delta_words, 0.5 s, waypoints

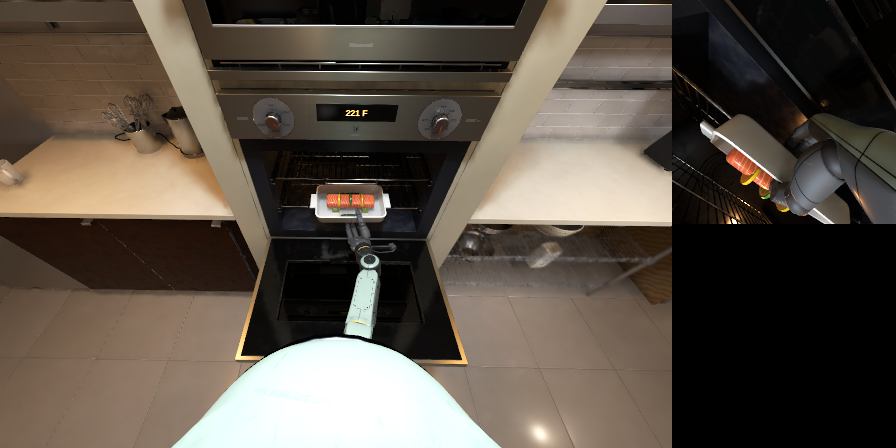R 86 769 689, -19 -39 90, -5 92 38, 42, tips 22 34 146, 27 95 150, 5 95 150, -17 93 145. Base. Head 0 50. Camera 1724, 0 77 64, 100 0 0

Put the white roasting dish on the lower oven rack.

R left 1 down 1 near 2 tipaway 1 tipleft 1 open 6t500497500i500504500m500504500r500505500 B500500500 E501500
